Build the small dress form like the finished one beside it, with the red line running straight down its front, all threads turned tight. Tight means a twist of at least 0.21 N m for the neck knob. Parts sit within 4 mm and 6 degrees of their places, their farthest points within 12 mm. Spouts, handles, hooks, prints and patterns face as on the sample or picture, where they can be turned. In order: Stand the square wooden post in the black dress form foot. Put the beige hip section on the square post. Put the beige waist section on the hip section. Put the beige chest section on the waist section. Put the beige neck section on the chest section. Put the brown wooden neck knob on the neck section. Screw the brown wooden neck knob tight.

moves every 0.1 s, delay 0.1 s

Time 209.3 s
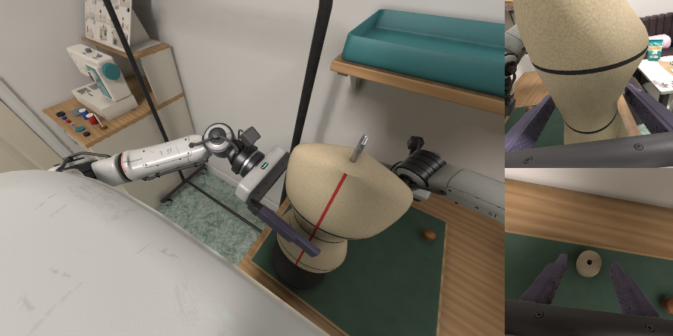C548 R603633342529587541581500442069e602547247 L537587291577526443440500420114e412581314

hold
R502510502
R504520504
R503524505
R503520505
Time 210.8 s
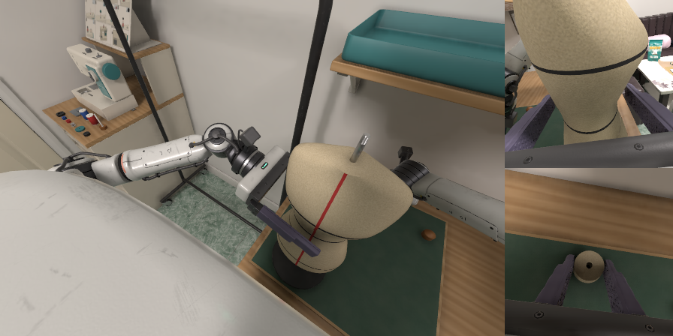C548 R605643345530586541581500442047e598554250 L537587291577526442440500420114e412581314

hold
hold
R500493500
R499482499
R496469496503496498500
R492457491507489496500
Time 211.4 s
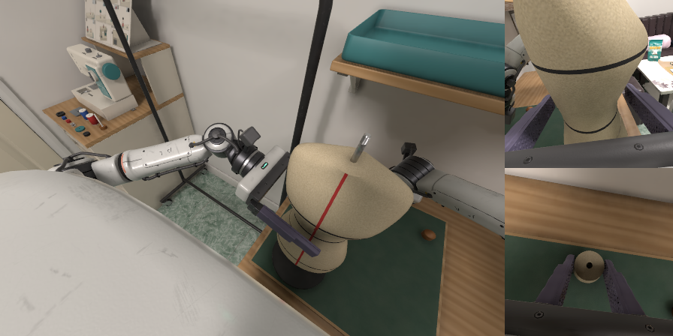C548 R604635344530585543582500443047e601550247 L537587291577526442440500420114e412581314

R488450484511483493500e535470465
R483449479514478490500e534474458
R478449476514476488500e530478455
R476447476511476488500e522475460
R475447477505477489500e514469468
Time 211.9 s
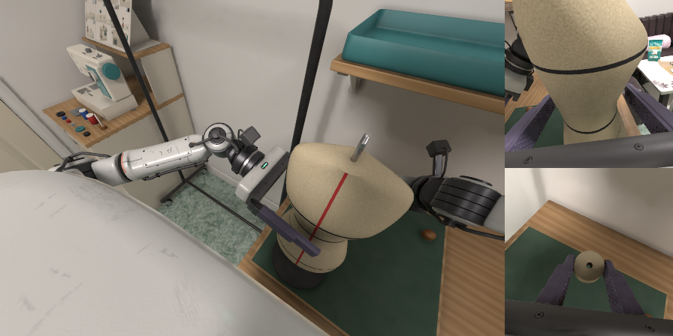C548 R594607333522567571597491478047e618535226 L537586291577526442440500420114e412581314

R474446479499478491500e509461472
R472449479494478494500e502454477
R472448480491477496500e496448480
R472449481489477497500e494458483
R471449482487477499500e495473488
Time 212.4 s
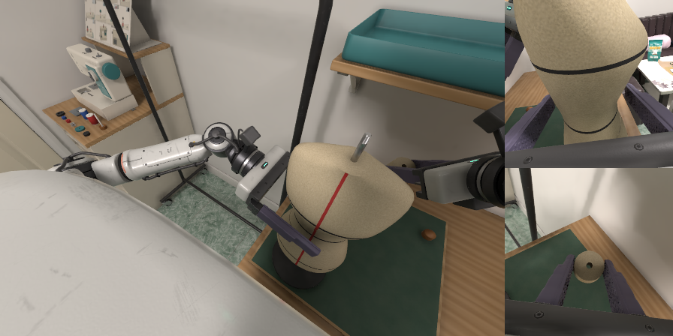C548 R581582323502571570597481516047e619517215 L537587291577526442440500420114e412581314

R470450482487475500500
R466450481488473501500
R462450479489472501500
R460451478490471501500
R458454477492469500500
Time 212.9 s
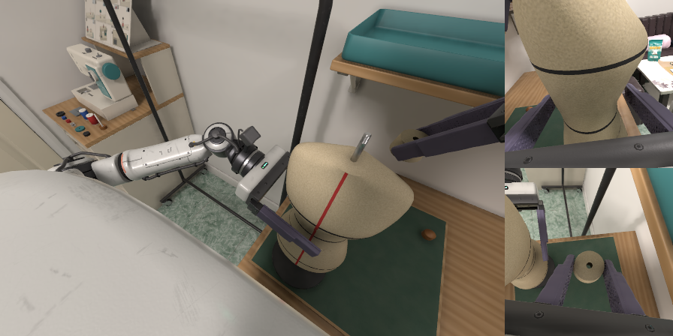C548 R561552311471585544574491567047e615505215 L537586291577526442440500420114e412581314

R455457476493468500500
R453459476494469500500
R454462476496470501500
R458468478497472502500e480488524
R467478483498478502500
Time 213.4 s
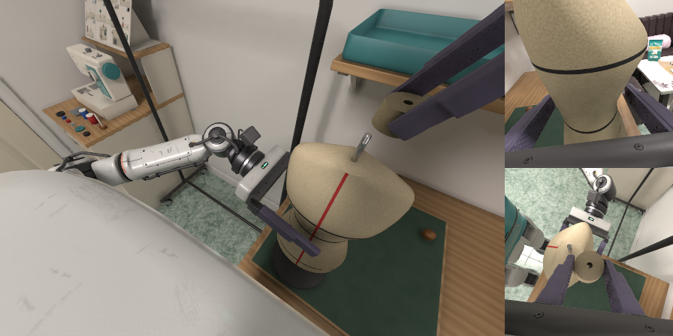C548 R539532299455588516530498595047e608499226 L537586291577526442440500420114e412581314

R478489488499485502500
R488502493499492502500
R495509497499496502500
hold
hold
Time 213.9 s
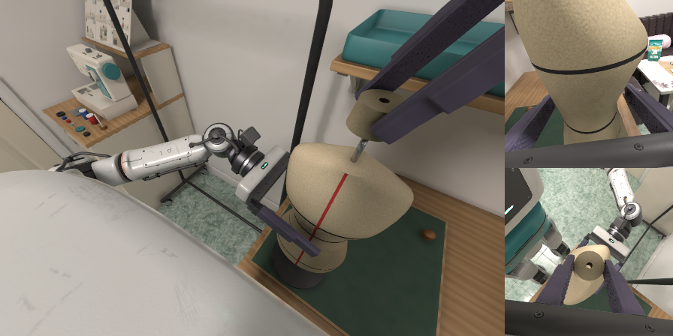C548 R531531294450587504510500600047e603499233 L537587291577526442440500420114e412581314

R500500500
hold
R500501500
R501503500501500500500
R502505500
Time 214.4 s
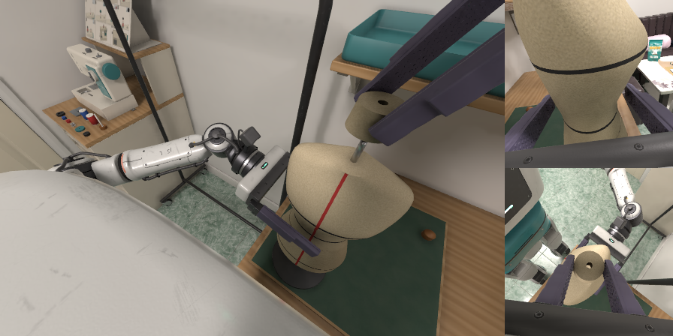C548 R531531294450587505510500599047e603499233 L537587291577526442440500420114e412581314

R502505500
R500504500
R500504500
R500504500
R500506500
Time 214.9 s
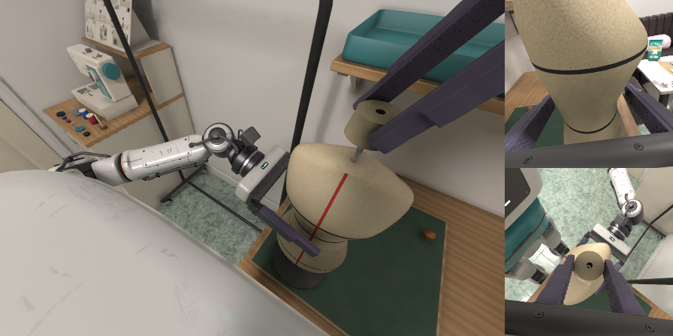C548 R531533294450587505510500599047e605500232 L537587291577526442440500420114e412581314

R500510500
R501514500
R501516500
R501516500
R501513501
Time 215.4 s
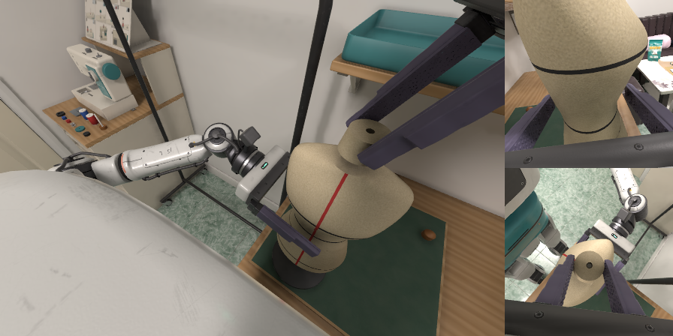C548 R531541294450587505510500599047e607504232 L537587291577526442440500420114e412581314

R500509501
R500506500
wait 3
R500502500500500500518
hold
hold
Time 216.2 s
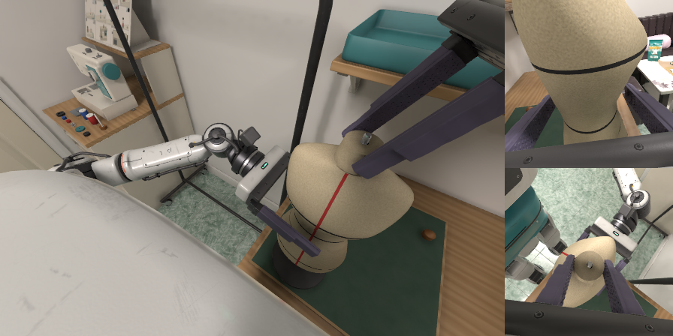C548 R532544294450586505510500599047e608505232 L537587292577526443440500420114e412581314

hold
hold
hold
R501495500
R504484500
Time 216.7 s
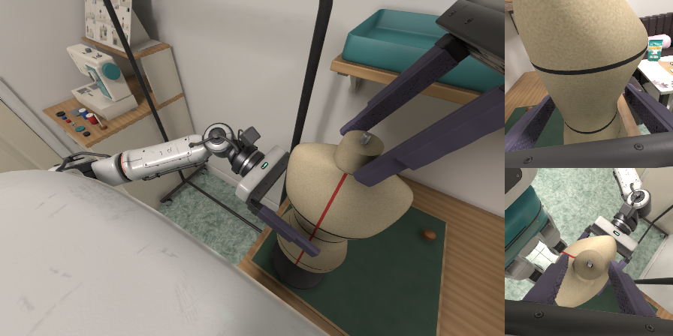C548 R532544294450587505510500599065e607505232 L537587291577526442440500420114e412581314

R507474499e495487496
R509468499
R512471498500501499500
R516486498499503497500
R522504498498505495500
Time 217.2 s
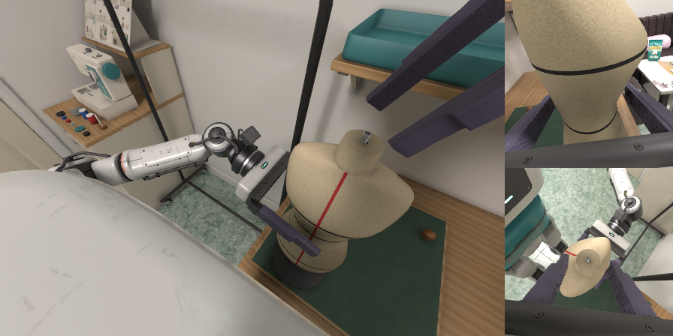C548 R536531294451587506511500599065e605500230 L537586291577526442440500420114e412581314

R530523497498507493500
R537537496498509491497
R543545496498511490500
R546547496498513489500e515509478
R546548495498514488500e513508478
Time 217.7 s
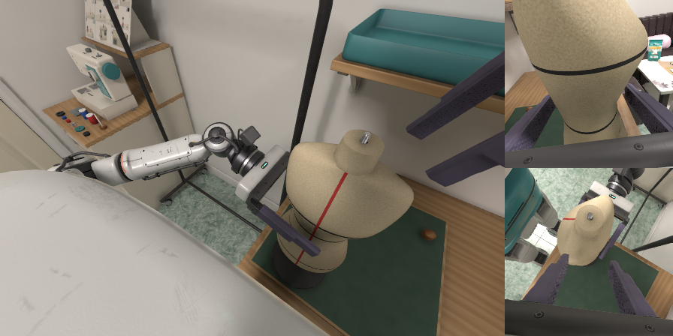C548 R553544292464593509525501597065e611503223 L537586292577526442440500420114e412581314

R545548495499515489500e512511480
R544549497499517491500e512514481
R543550498500520493497e511515482
R541551498500522494500
R538552499501525496500
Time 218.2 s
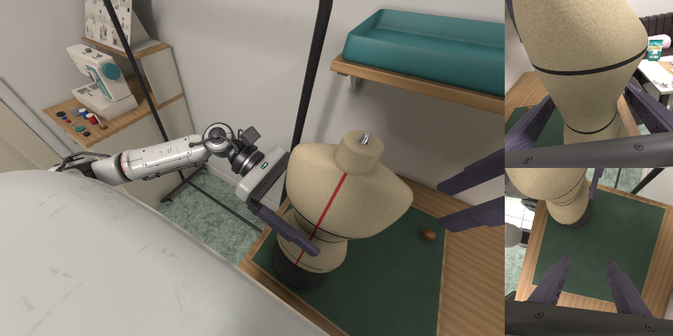C548 R580574290486598515557496582059e619512210 L537587291577526443440500420114e412581314

R536553501501529499500
R534554502502532502496
R532555504502535504500e506521491
R531555507501537506500e504520498
R533553511500538507500e502521507
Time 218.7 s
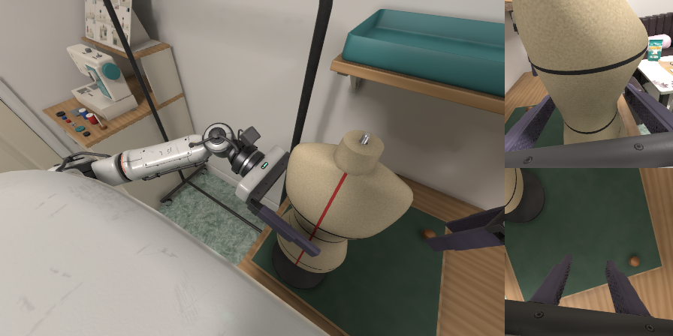C548 R598604291495597522593497536055e623524206 L537587291577526443440500420114e412581314

R536549516497539506497e499520518
R540544521494538505500e494519534
R539537524492535504500
R536528524491530502500
R532520524490525500500
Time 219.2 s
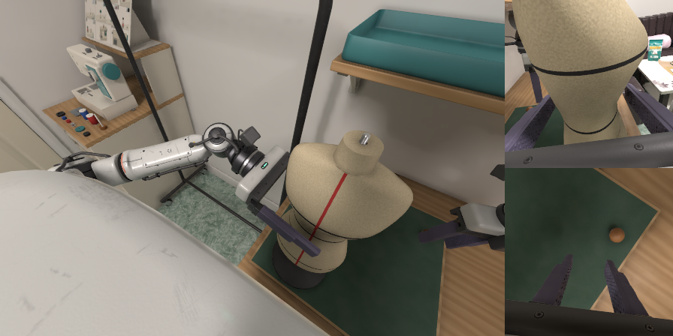C548 R617627299498599516596507473052e621533218 L537587291577526443440500420114e412581314

R526513523491520500500
R520509519493515499500
R513504512495509499500
R504500506498504499500
hold
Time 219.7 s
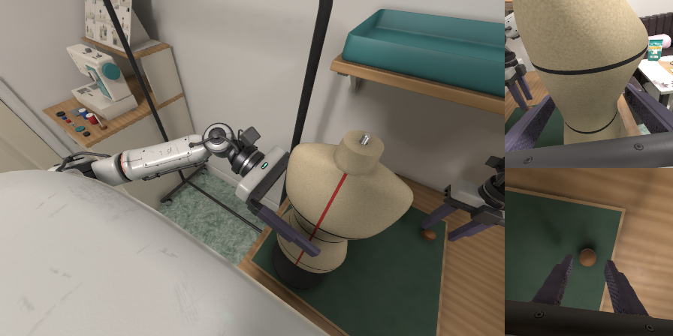C548 R630634309500600500581500441052e608543241 L537587291577526443440500420114e412581314

R500499501
hold
R500506501
R499516501500499501500
R498522500
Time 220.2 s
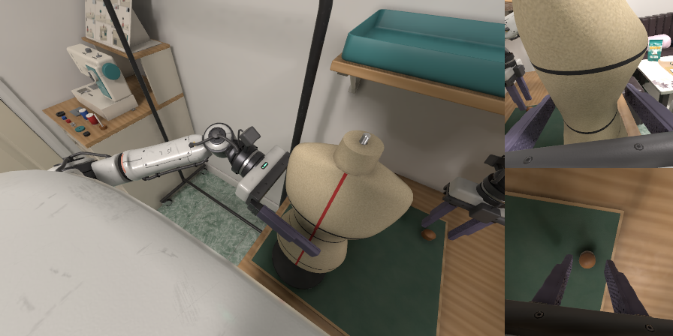C548 R630636309501600500581499441052e607545242 L537587292577526442440500420114e412581314

R498522500
R499516501
hold
hold
hold
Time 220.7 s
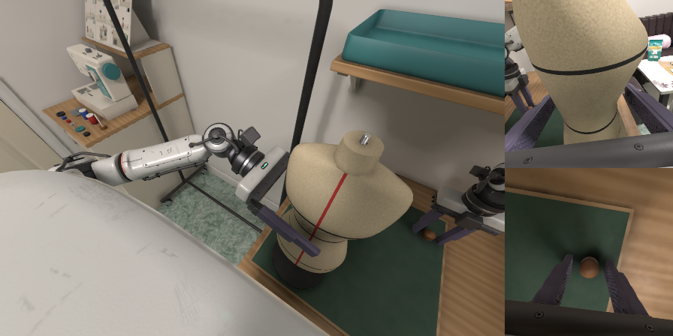C548 R630644309500600500581500442052e605550244 L537587291577526442440500420114e412581314

R501500500500500500464
hold
hold
hold
hold
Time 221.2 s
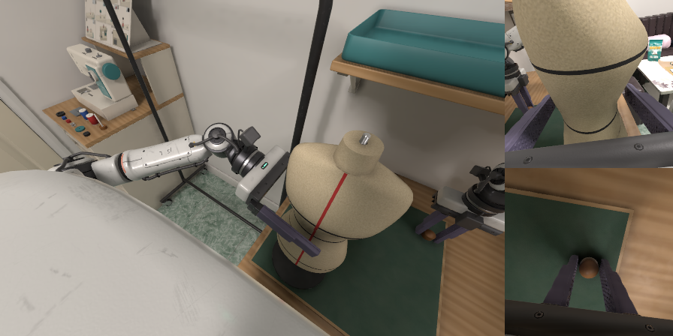C548 R630644309500600500581500442029e605550244 L537587291577526442440500420114e412581314

hold
hold
R499492499501500500500
R499481499501499500500
R496473497503493500500
R489471494507485499500
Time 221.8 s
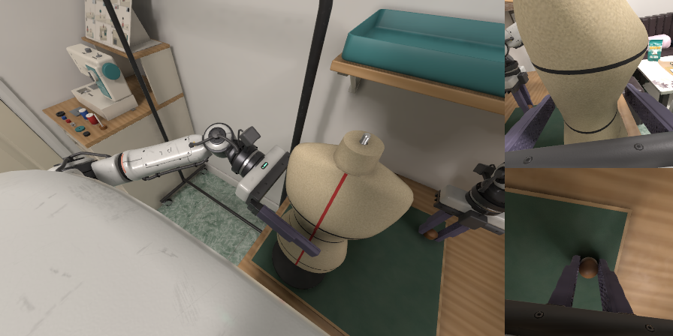C548 R629639309500600502582501443029e610544239 L537587291577526442440500420114e412581314

R484473490511479498500
R479478487513473496500
R475480485514469494500
R471479484515466492500e516483450
R469475484515464490500
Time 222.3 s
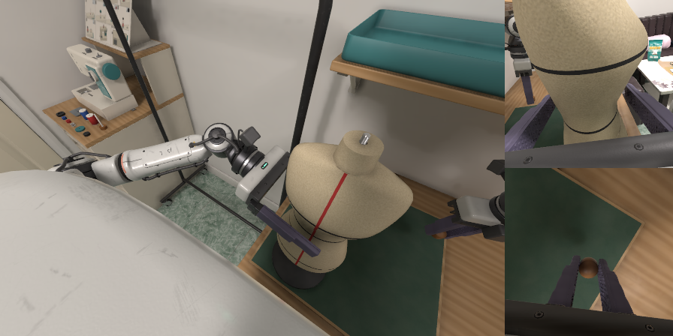C548 R619626303503597525599500488029e622532213 L537587291577526442440500420114e412581314

R469471484512463488500
R470466485507463486500
R470460486502463484500
R471454488497462484500e497476493
R473449490491463486500e494469507
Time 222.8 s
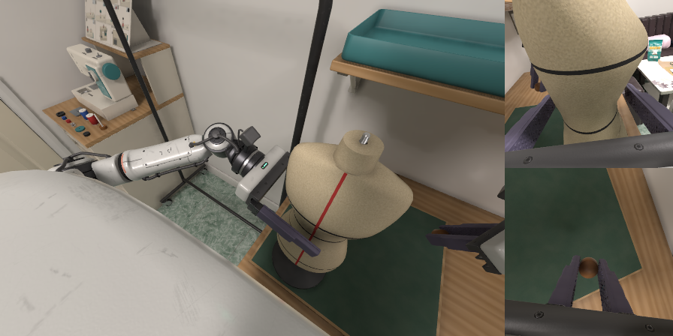C548 R603607295503591542581473552029e623523198 L537587291577526442440500420114e412581314

R473447492486463487500
R471446494485462488500
R467447496486462490500
R463448497488461492500
R460451498490460493500e481472529
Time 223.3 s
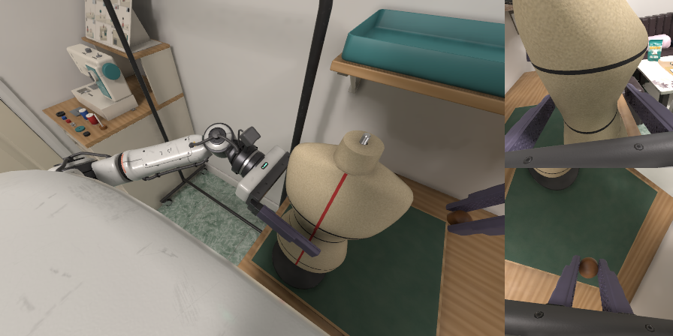C548 R588578292501597522519478596029e617507210 L537587291577526442440500420114e412581314

R457453500492460494500e478473529
R455455501493460494500
R453457501494460495500
R452458502495460496500
R452460502496460497500
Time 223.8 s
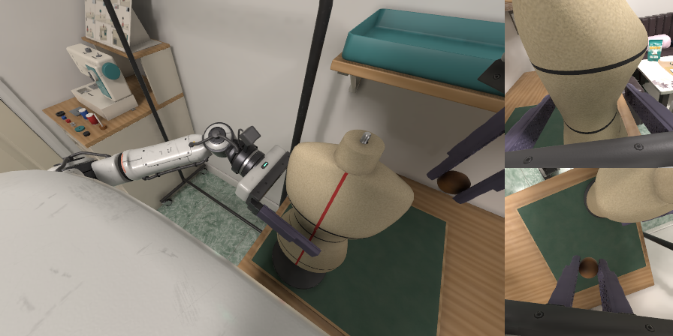C548 R566555292500600510452492588029e607496223 L537586291577526442440500420114e412581314

R452460502496460498500e467483528
R452461502496460499500e464483526
R455464502497463499500e463485523
R464473502498470499500e466484514
R474485502498479500500e475489508
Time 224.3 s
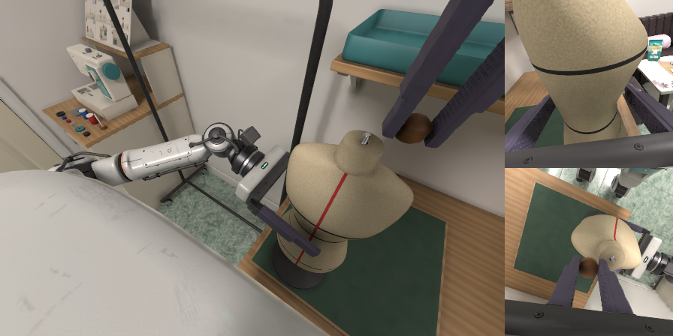C548 R538531293500600502404500527029e585486239 L537587291577526442440500420114e412581314

R486500501499488500500e489497505
R494509501500494500500
hold
R500502500
hold
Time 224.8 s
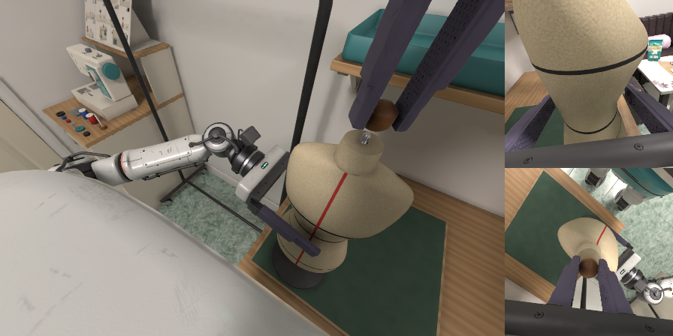C548 R532531294500600500401500510029e582485241 L537586291577526442440500420114e412581314

hold
R500504500 L500500501500499500500
R499507500 L500501501499498499500
R499506500
R500504500
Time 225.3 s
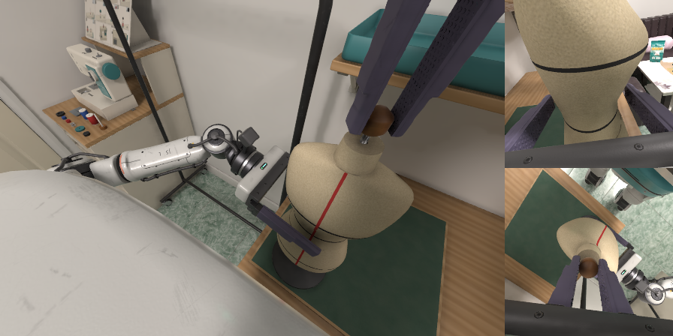C548 R532533294500600500401500510029e583486241 L537587292579525444442500419114e411581313

R500504500
R500504500 L500500500500500500481
R500505500
R500505500
R500503500
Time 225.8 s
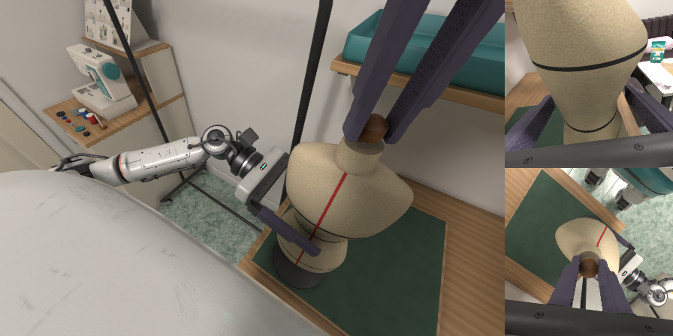C548 R532536294500600500401500511029e584487242 L537587292579525444442500419100e411581313

hold
L500500500500500500476
hold
hold
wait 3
R500502501500519501500
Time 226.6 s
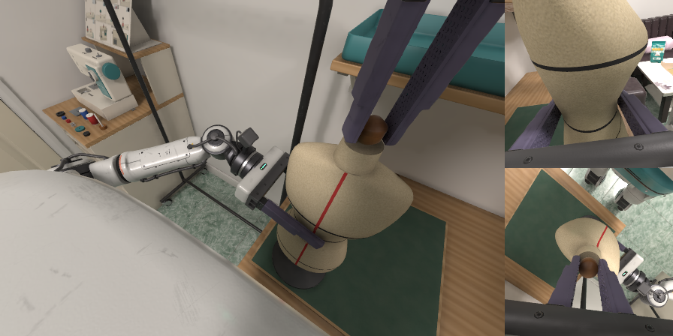C548 R532536294500600500401500511029e584487242 L537587292579525444442500419082e411581313

R500502501500540501500
R500502501500552500500e493486489
R500502501500557500500
R501502501500560500500e490484488
R501502500500560500500
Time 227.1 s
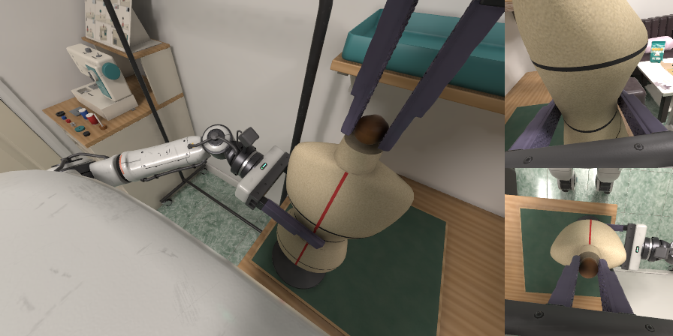C548 R532536294500600500440500580029e580480237 L537587292579525444442500419082e411581314

R501502500500560500500e488484487
R501502500500560500500
R501502500499560500500e484484487
R501502500499560500500
R501502499500560500500
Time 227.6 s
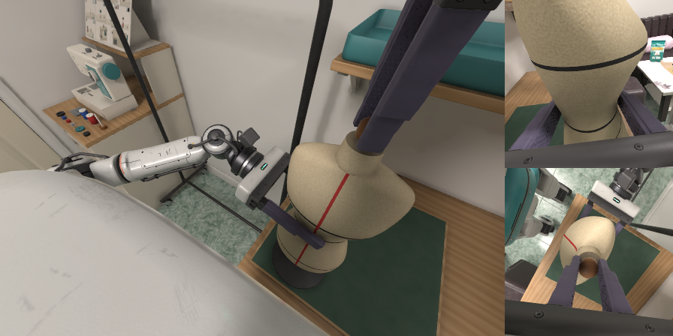C548 R532536294499600500545500589029e572472230 L537587292578526444442500419082e411581314

R501502499500560500500e479487487
R500502499499560500500
R500502500499560500500e488494496
R500502500499559500500e499499501 L500499502499500500500
R501502499499559500500e502501501
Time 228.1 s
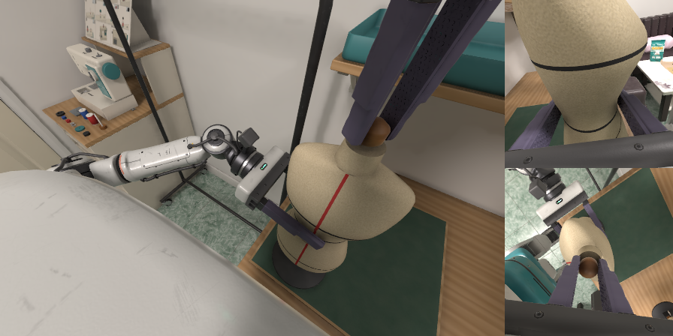C548 R532536294500600501600500499029e565467226 L537587291579526444441501419082e412581313

R500502499499560500500e500500500
R499502499499560500500e498500500
R499502499500560500500e498500500
R499502499500559500500e500500500
R499502499499559501500e501500501
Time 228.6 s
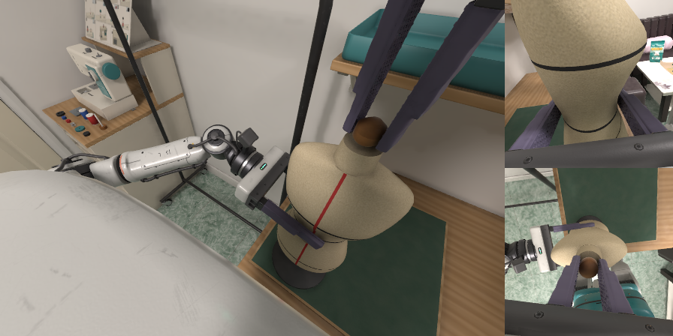C548 R533536294500600501553500415029e565467226 L537587292578525443441501419082e411582313

R499502500499558501514e501501502
R499502500499550500500
R499502500499537500500
R499502499500510500500
R499502499500482500500
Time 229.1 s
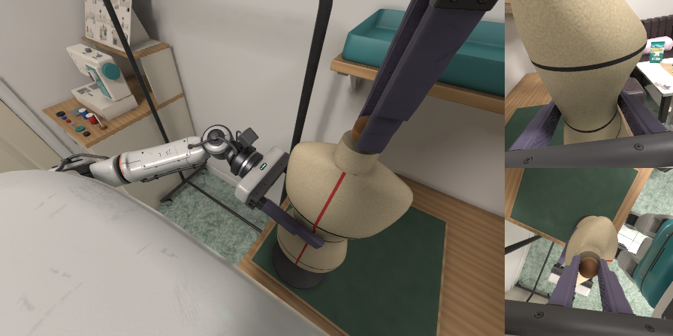C548 R532536294500600500460500408042e563466225 L537587292579525443442500419082e412581313

R500500500500461500500
R500500500500448500500
R500500500500443500500
R500500500500442500500 L500500500
R500500500500442500500
